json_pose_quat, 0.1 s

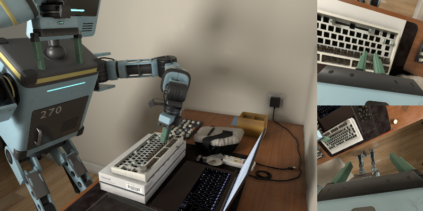R 400 -149 1216, 1 0 -100, 0 -100 0, 110. L 501 203 867, -25 -4 -97, -18 98 0, 19. Base. Camera 1073 -561 1319, -59 75 -31, 79 61 -2
{"right": {"position": [0.400, -0.149, 1.216], "rotation": [0.001, -1.000, 0.000, -0.004], "gripper": 0.110}, "left": {"position": [0.501, 0.203, 0.867], "rotation": [0.129, 0.090, -0.988, 0.010], "gripper": 0.019}, "base": [0.000, 0.000, 0.000]}

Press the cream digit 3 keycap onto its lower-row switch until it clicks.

{}
